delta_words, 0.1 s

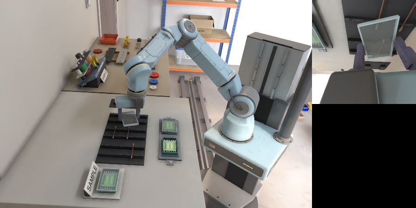R -48 578 807, -1 100 0, -96 -1 -28, 56. Camera 639, 3 54 84, 100 -5 0

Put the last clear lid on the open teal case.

R right 43 near 34 cw 5 close 3
